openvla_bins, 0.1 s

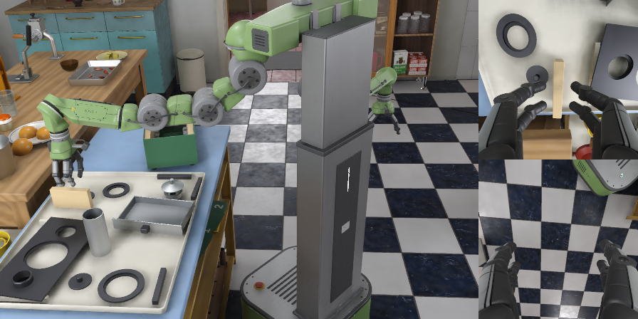R 632 -129 2265, 5 87 49, -100 5 2, 126, tips 18 -74 147, 18 74 147, -18 74 147, -18 -74 147. L -562 62 1692, 6 87 49, -15 49 -86, 37, tips 19 27 146, 18 -27 146, -18 -27 146, -18 27 147. Base. Camera 1756, -5 -87 -49

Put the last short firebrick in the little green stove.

128 128 128 128 128 128 255 128 128 128 128 128 128 128 128 128 128 128 128 128 128 128 128 129 128 76 128 128 128 128 128 128 128 128 128 128 128 128 128 128 128
